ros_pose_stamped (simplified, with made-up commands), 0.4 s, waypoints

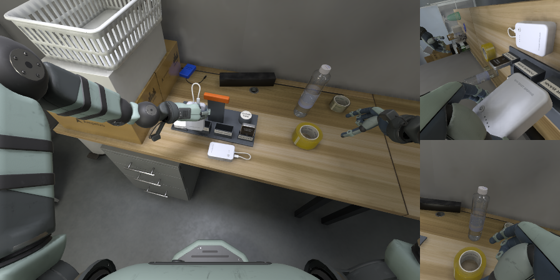R 474 -403 983, 28 50 -82, 86 -50 -1, 48, tips 12 -2 105, 12 81 105, 5 37 62, -9 34 55. L 583 50 922, 80 -14 -58, 17 99 0, 61, tips 14 -3 105, 20 -77 106, 6 -77 105, -8 -36 47. Base. Head 0 56. Camera 126 -1 1423, 56 0 -83, 0 -100 0
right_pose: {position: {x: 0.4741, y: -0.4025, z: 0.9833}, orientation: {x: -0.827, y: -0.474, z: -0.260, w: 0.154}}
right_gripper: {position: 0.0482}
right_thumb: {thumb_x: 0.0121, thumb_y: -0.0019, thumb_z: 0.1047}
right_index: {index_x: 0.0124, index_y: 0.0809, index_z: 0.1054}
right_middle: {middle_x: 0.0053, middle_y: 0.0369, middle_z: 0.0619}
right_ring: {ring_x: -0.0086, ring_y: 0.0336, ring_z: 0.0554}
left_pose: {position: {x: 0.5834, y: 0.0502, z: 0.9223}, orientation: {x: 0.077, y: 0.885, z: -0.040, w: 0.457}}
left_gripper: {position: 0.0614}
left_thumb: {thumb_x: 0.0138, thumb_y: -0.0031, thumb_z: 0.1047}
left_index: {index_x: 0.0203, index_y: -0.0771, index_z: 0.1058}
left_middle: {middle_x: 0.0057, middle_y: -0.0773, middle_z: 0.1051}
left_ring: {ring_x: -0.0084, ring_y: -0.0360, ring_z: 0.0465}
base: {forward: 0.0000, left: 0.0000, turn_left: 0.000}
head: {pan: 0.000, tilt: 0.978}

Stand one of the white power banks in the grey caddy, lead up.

right_pose: {position: {x: 0.4740, y: -0.4023, z: 0.9835}, orientation: {x: -0.827, y: -0.474, z: -0.259, w: 0.154}}
right_gripper: {position: 0.0476}
right_thumb: {thumb_x: 0.0121, thumb_y: -0.0016, thumb_z: 0.1048}
right_index: {index_x: 0.0129, index_y: 0.0813, index_z: 0.1053}
right_middle: {middle_x: 0.0053, middle_y: 0.0362, middle_z: 0.0614}
right_ring: {ring_x: -0.0086, ring_y: 0.0336, ring_z: 0.0555}
left_pose: {position: {x: 0.6139, y: 0.0393, z: 0.9151}, orientation: {x: 0.097, y: 0.811, z: -0.071, w: 0.573}}
left_gripper: {position: 0.0464}
left_thumb: {thumb_x: 0.0152, thumb_y: -0.0313, thumb_z: 0.1017}
left_index: {index_x: 0.0191, index_y: -0.0604, index_z: 0.1057}
left_middle: {middle_x: 0.0047, middle_y: -0.0654, middle_z: 0.1035}
left_ring: {ring_x: -0.0084, ring_y: -0.0355, ring_z: 0.0469}
base: {forward: 0.0002, left: -0.0002, turn_left: 0.000}
head: {pan: 0.002, tilt: 0.976}
